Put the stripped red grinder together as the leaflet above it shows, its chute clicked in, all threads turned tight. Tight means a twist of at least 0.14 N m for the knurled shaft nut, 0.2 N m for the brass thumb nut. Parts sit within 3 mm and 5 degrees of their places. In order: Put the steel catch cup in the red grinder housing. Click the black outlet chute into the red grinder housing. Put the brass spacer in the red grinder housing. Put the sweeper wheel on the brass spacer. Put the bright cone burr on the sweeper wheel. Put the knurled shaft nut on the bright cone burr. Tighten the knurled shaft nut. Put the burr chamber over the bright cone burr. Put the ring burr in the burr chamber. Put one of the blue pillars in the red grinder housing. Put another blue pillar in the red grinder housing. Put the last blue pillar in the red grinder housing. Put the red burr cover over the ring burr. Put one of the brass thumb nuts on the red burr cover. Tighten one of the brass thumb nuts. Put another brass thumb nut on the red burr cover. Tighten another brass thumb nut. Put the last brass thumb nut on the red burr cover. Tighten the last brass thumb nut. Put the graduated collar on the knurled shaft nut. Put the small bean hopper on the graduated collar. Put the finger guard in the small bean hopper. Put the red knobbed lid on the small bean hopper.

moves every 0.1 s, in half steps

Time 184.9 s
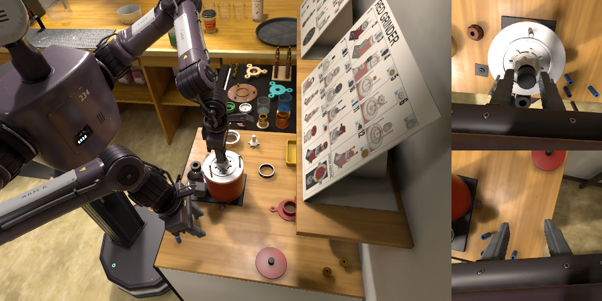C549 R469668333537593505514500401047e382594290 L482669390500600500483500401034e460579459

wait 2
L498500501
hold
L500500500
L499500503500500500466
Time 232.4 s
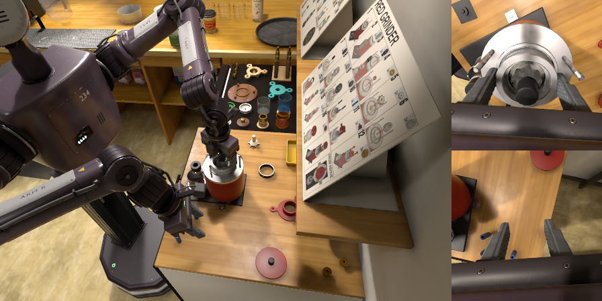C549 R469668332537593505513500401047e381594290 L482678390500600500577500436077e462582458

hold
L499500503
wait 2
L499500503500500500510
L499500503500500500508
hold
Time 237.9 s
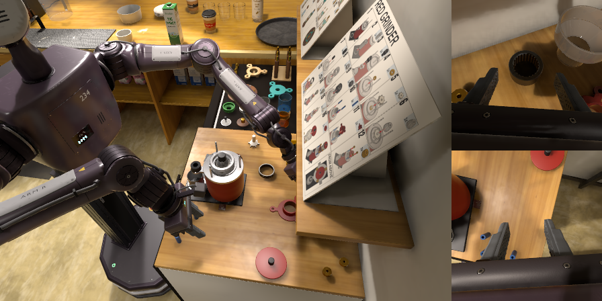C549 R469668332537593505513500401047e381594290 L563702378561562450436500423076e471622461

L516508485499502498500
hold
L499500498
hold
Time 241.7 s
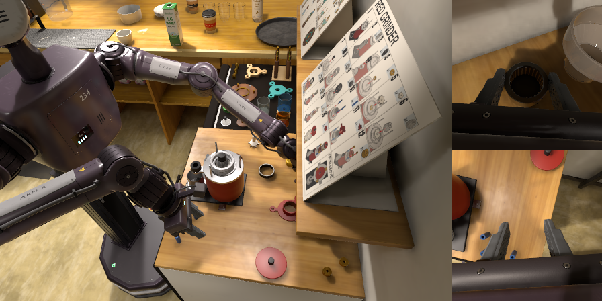C549 R469668332537593505513500401047e381594290 L570709372560562449436499423057e469633444

L493496505
hold
hold
hold
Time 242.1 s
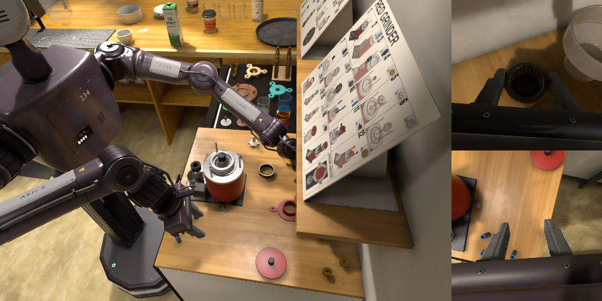C549 R469668332537593505513500401047e381594290 L570709372560562449436499423057e469633445

L494478502
L491460506
L471454520
L445460535500502500500
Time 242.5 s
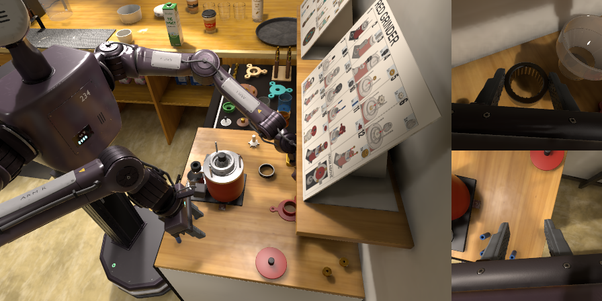C549 R469668332537593505513500401047e381594290 L566702375560562450436500423057e471627452

L426468547499504498500
L414476554499506498500
L409480558500506500500
L408476556
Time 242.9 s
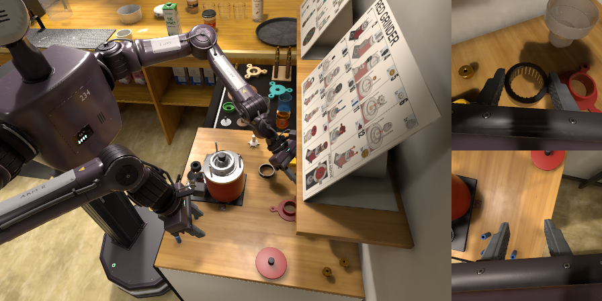C549 R469668332537593505513500401047e381594290 L548697387559561448434500425057e469618475

L411468553500502500500
L414456550
L419442546500500500500
L423432540500498500500
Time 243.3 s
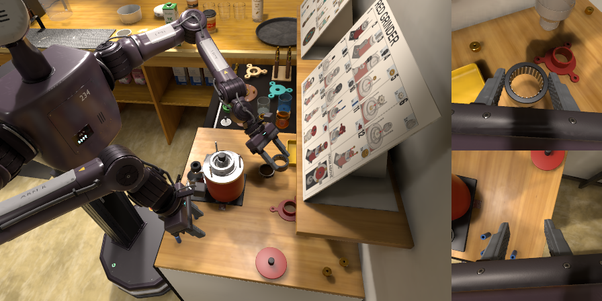C549 R469668332537593505513500401047e381594290 L530687398559561448434500425057e460613495

L430422535500496500500
L437416530500496500500
L440412528500494500500
L441410526500494500500
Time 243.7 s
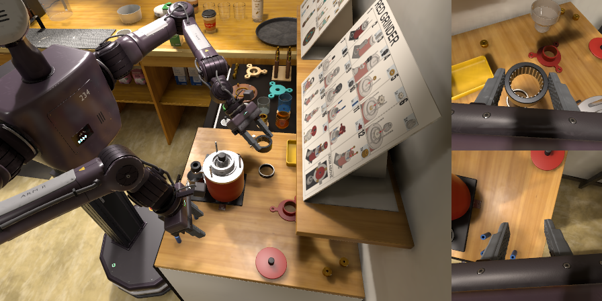C549 R469668332537593505513500401047e381594290 L516669405561561450437500422057e449611509

L441410526500494500500
L443408525500492500500
L449404523500492500500
L456402520500490500500e492470501
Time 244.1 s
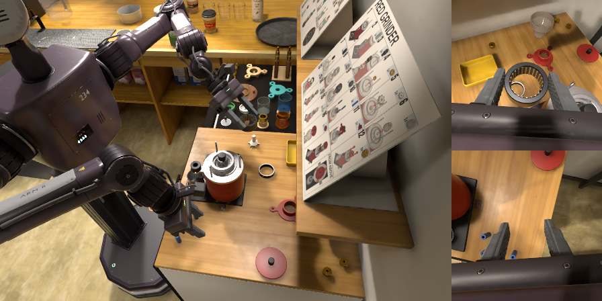C549 R469668333537593505513500401047e381594290 L505649410564561453441500419057e442610515

L469418498500492500500
L482440466502494499500
L471482445503500501500
L447522433501506502500
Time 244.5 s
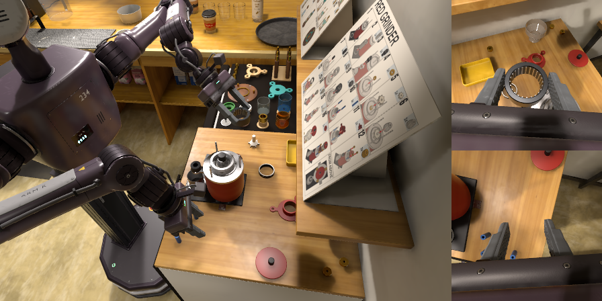C549 R469668332537593505513500401047e381594290 L499641403565562455443501418057e447601509

L430544433500510500500
L426550439499512498500
L437554452498510501500e531488455
L456560466498506501500
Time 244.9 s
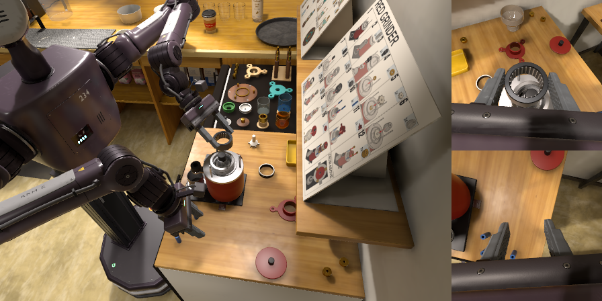C549 R469668332537593505513500401047e381594290 L485653390561562450437500422057e454597498

L476562484500504500500
L490558496
L496542501
L497528503
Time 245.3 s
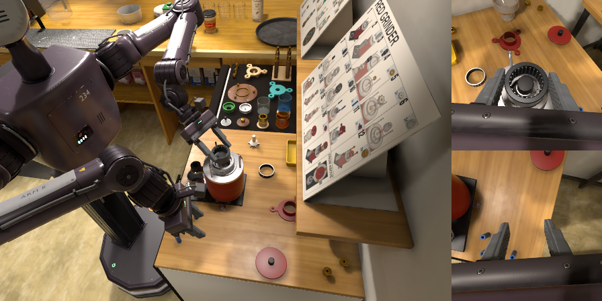C549 R469668332537593505513500401047e381594290 L484665389561562450436500423057e458601495

L496514501
hold
L497498499
hold
hold
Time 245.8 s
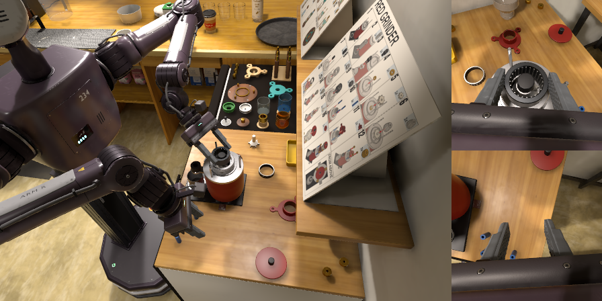C549 R469668332537593505513500401047e381594290 L484666389561562450436500423057e458602495

hold
hold
L497498499
L499498498
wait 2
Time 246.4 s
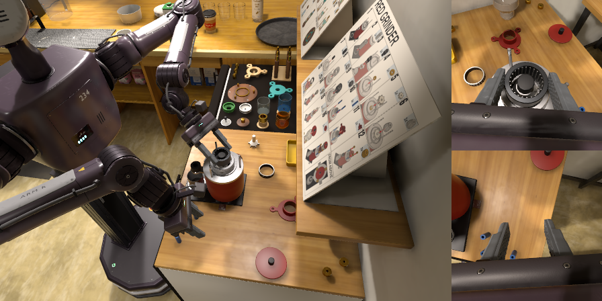C549 R469668332537593505513500401047e381594290 L484666389561562450436500423057e458602495

hold
hold
L501498502
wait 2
L496502500
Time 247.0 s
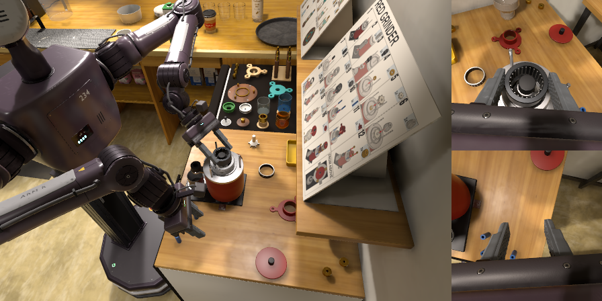C549 R469668332537593505513500401047e381594290 L484667389561562450436500423057e458602496

L496506500
L498506501
L498504501
L496506501
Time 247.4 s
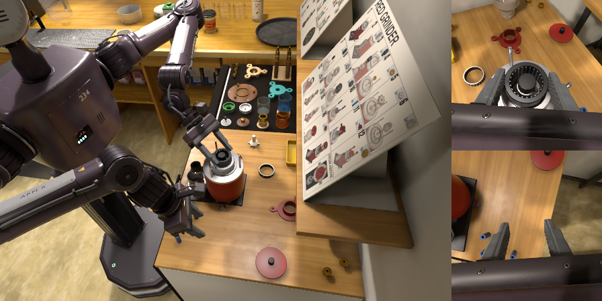C549 R469668332537593505513500401047e381594290 L484668389561561450436500423057e458603496

L496510501
L496514501
L498498501500500500500
L498498501499500503500
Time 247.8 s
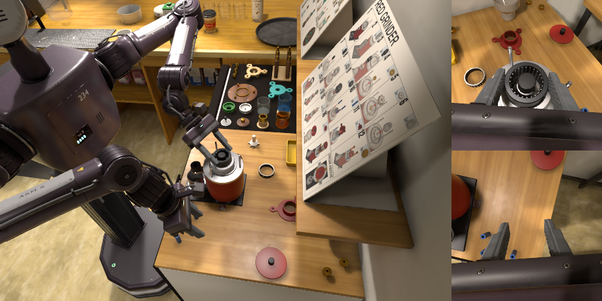C549 R469668332537593505513500401047e381594290 L484668389562560450436502423057e458604496

hold
hold
hold
hold
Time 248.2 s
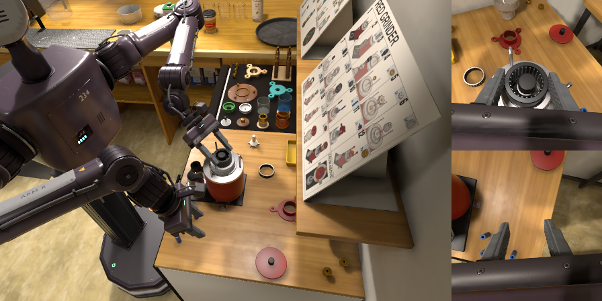C549 R469668332537593505513500401047e381594290 L484668389561561449436500423057e458604496

L494494500501500502500
L494490500
L497484499
L498482501
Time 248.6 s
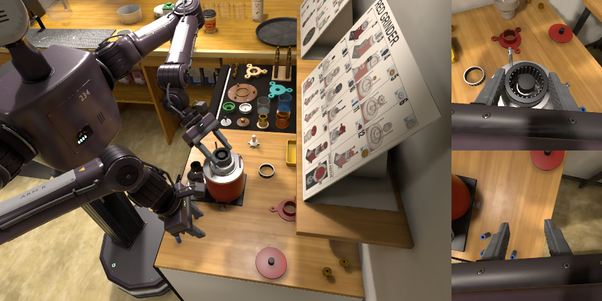C549 R469668332537593505513500401047e381594290 L484667389561562450436500423057e458603496

hold
L498496501498500501500
L497500499
L498504501
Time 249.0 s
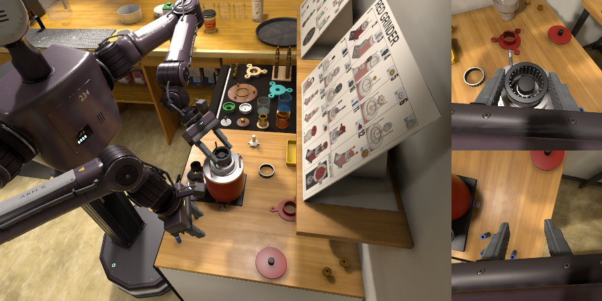C549 R469668332537593505513500401047e381594290 L484666389560562449436499423057e458603496

hold
hold
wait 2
L496498500
L495498498
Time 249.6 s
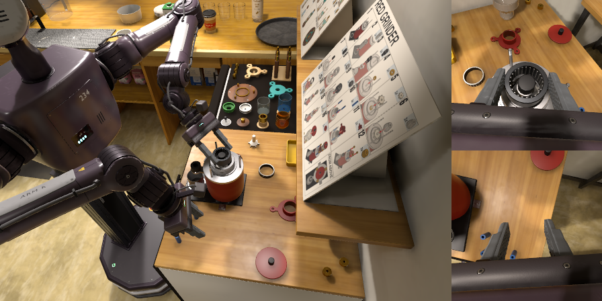C549 R469668332537593505513500401047e381594290 L484666389560562449436499423057e458603496

hold
L497498499
L498504501
L496508501501500497500
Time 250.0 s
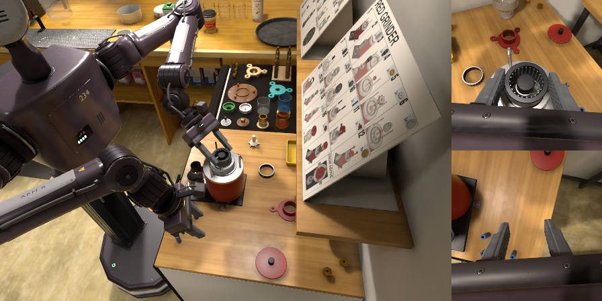C549 R469668332537593505513500401047e381594290 L484667388560562449436499423057e458604496

L496506501
L498504501
L498504501
L496506500
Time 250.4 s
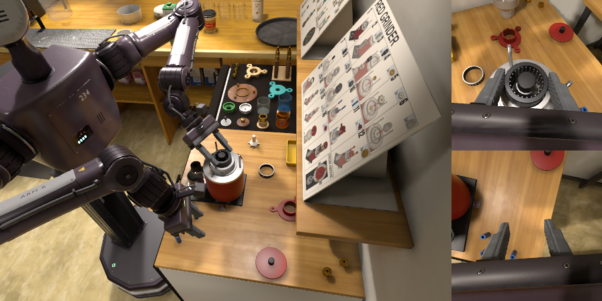C549 R469668332537593505513500401047e381594290 L484669389561561450436500423057e458604496

L496506500500500500500
L498504501
L498504501
hold
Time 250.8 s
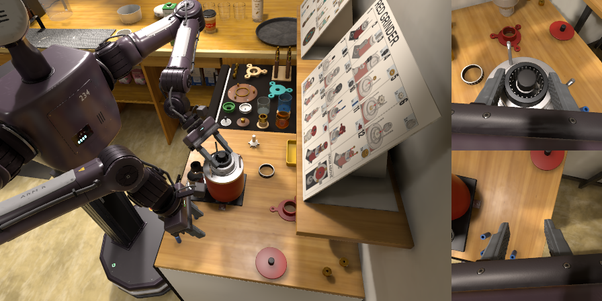C549 R469668332537593505513500401047e381594290 L484671388561561450436500423057e459605495

L496500501
L496500501
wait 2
L496502500500500500510
L496502500502500499509
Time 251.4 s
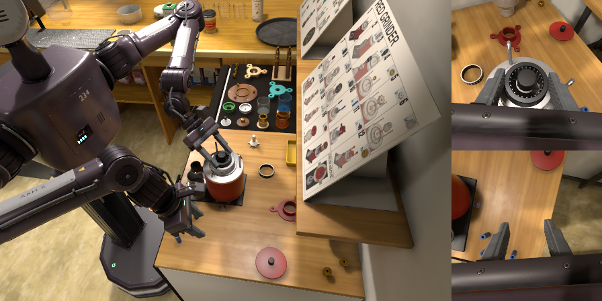C549 R469668332537593505513500401047e381594290 L484671388561561449436500423057e459606496

hold
hold
L498500501
hold
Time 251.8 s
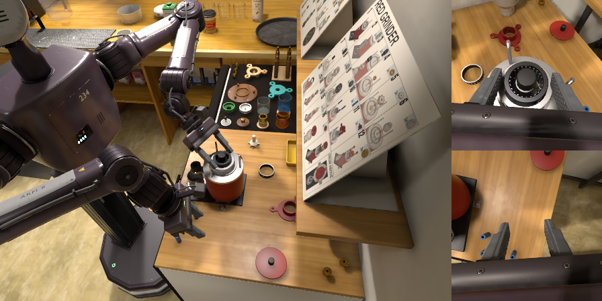C549 R469668332537593505513500401047e381594290 L484671389561561450436501423066e459605495

hold
hold
R495498483 L497482499
R491498463 L493466499501500502466
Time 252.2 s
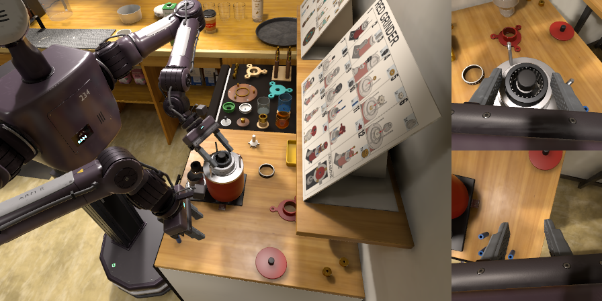C549 R469668330537593504513500401047e380594289 L484669389561562450436500423060e459605495

R488498438 L472460494506496509500e513456458
R484498424 L449466491510490515500e523432419
R485498426 L429482485515486520500
R485498437 L409500477515484526500e516428379
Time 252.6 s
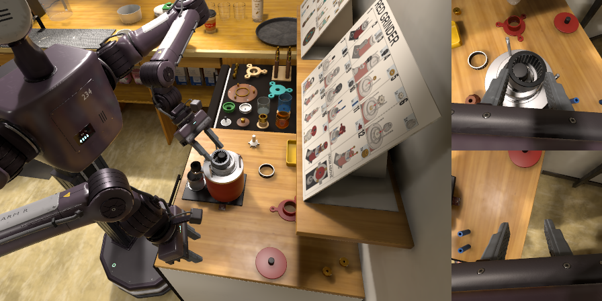C549 R468668316537593505513500401047e372596285 L475664389557572461443500418036e462593482

R482496455 L405512463514486529500e499424380
R488498466 L433524467518484527500e485434394
L461524479513486523500e485460431
R505500502 Le492486471
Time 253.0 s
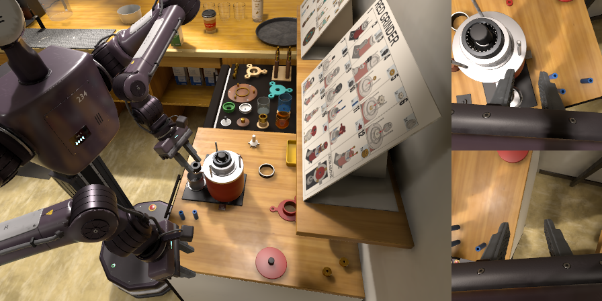C549 R465668309537593505513500401047e369597284 L462669381547584475452501412032e460579459

R504498509 L500502506
hold
hold
hold
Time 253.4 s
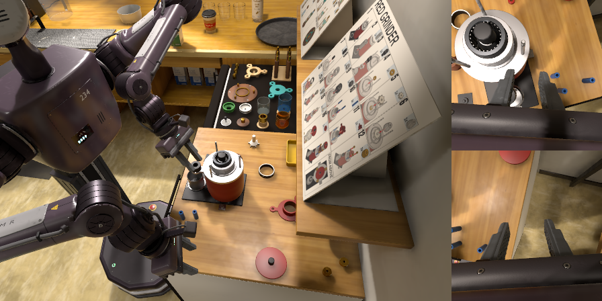C549 R466667310537593505513500401047e369597284 L463669382547585475452500412032e460578459

hold
hold
hold
L495506498501498504500
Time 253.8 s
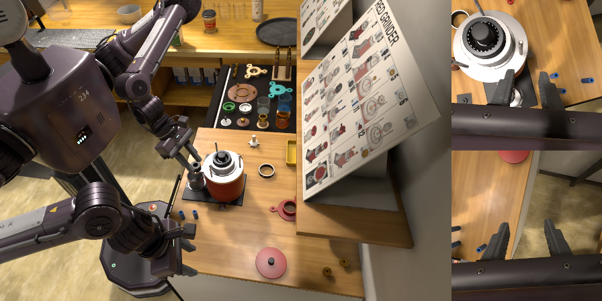C549 R466668309537593505513500401047e369597284 L463669382547585475452500412032e460578458

L488514492504494509500
L482524481508490514500e499498455
L476532473510488520500e492492443
L470536469510484524500e498504441
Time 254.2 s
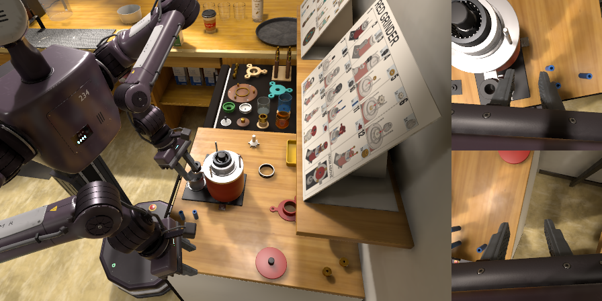C549 R466668310537593505513500401047e369597284 L458675377537591484460500408032e459578449

L468538468510484526500e505522444
L469540467509484527500e509532447
L470538469509484527500
L470538469507484527500
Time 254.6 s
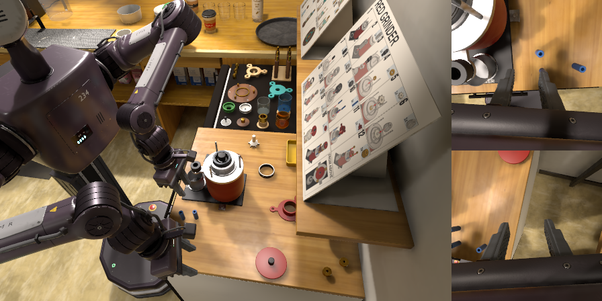C549 R466668309537593505513500401047e369597284 L452684369519598495472500404032e460583437

L468538468507484527500
L470540469506486526500
L474542474504488520500
L483542485501492513500
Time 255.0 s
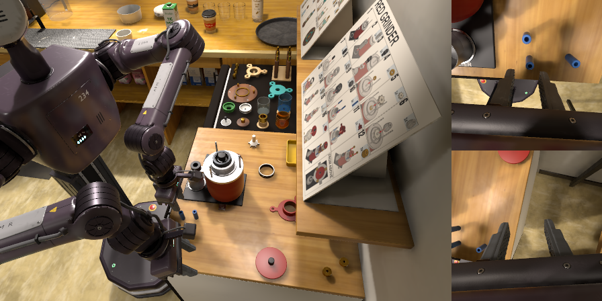C549 R466668309537593505513500401047e369597284 L446693362502600500482500402032e462592429

L491540495500496506500
L496532500500498504500
L498522501
hold
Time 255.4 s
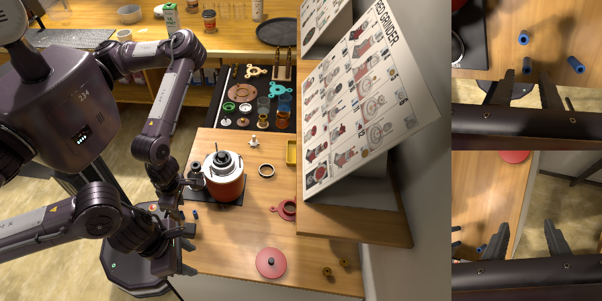C549 R466668310537593505513500401047e369597284 L446700362499600500483500401032e463598427

L499502503499500498500
hold
hold
hold
R499498503 L500498504
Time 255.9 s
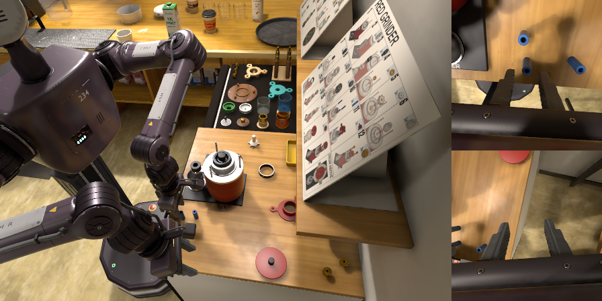C549 R466668309537593505513500401047e369597284 L445700362500600500483500401032e463598427

L500506504
L501520502
L501530502
L499534503
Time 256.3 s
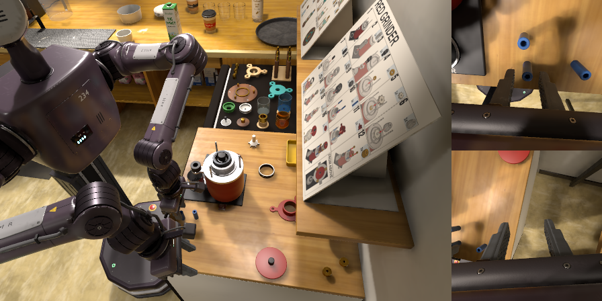C549 R466668309537593505513500401047e369597284 L446705362500600500483500401032e463600426

L499530503
L499520503
L499510503
hold
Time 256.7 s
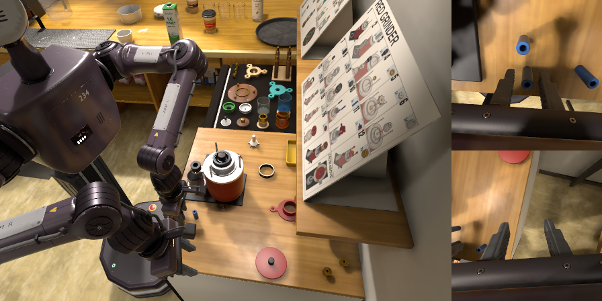C549 R466668309537593505513500401047e369597284 L446709362500600500483500401032e463603425

L499500503
L499500503500500500467
hold
L499498503
hold
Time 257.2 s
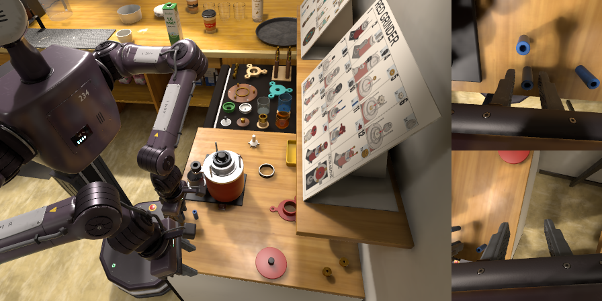C549 R466668309537593505513500401047e369597284 L446709362500600500483500401024e463604425

hold
hold
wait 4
L500500504
Le497494497
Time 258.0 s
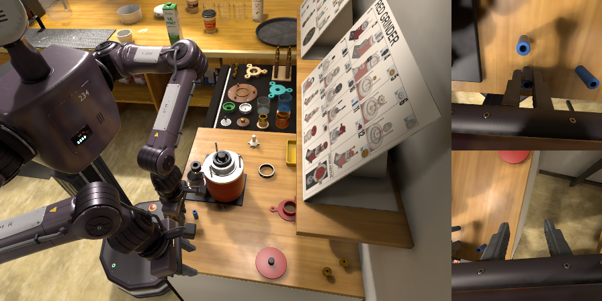C549 R466668309537593505513500401047e369597284 L446709362500600500483500401014e463603425

L500500504
hold
hold
L500484504
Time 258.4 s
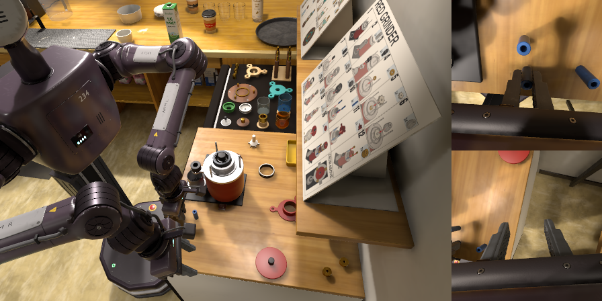C549 R466668309537593505513500401047e369597284 L446709362500600500483500401014e463602425

L501466504
L509444507
L519428514
L530416520
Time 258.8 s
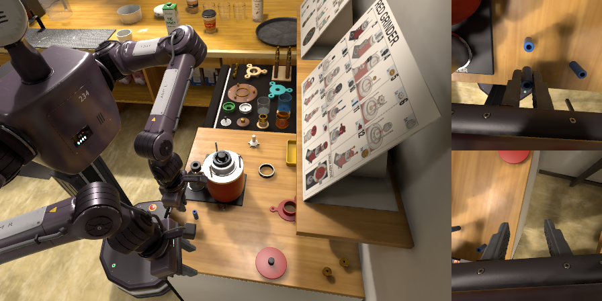C549 R466668309537593505513500401047e369597284 L449696364500600500483500401014e463596429

L537414522
L542414524
L543414526
L543414526e481442533
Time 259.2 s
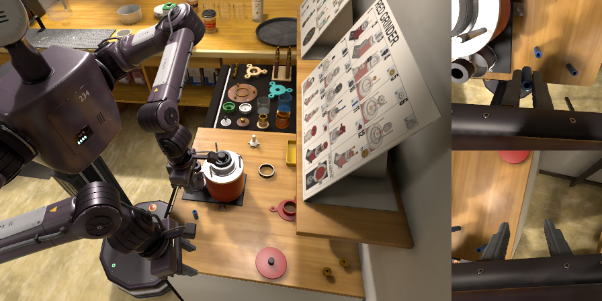C549 R466668309537593505513500401047e369597284 L459677368500600500483500401014e462586439

L543414526e471434529
L548416528e474448528
L554424532e474456526
L562432535e471456520
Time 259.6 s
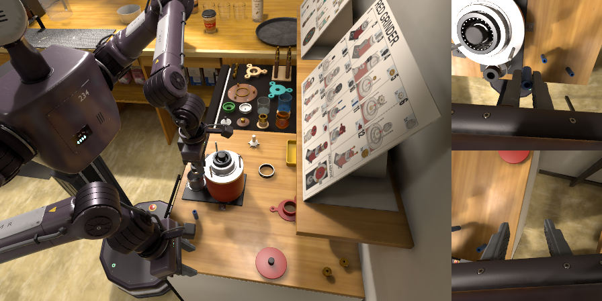C549 R466668309537593505513500401047e369597284 L470659374500600500483500401014e456574447

L570442539e476468516
L576460543
L579478546
L576494545
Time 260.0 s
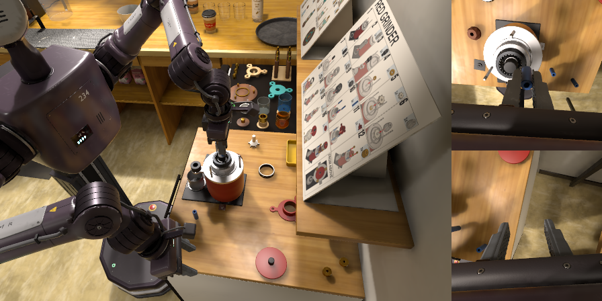C549 R466668309537593505513500401047e369597284 L487652383500600500483500401014e453569451

L567504538
L546518529
L526530517
L510530509
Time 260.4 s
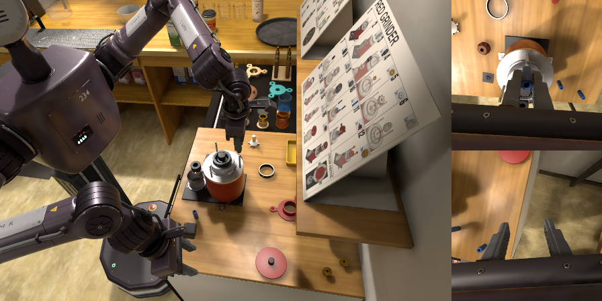C549 R466668310537593505513500401047e369597284 L497657388500600500483500401014e455572452

L501520504500498500500
L496510501
hold
hold
hold
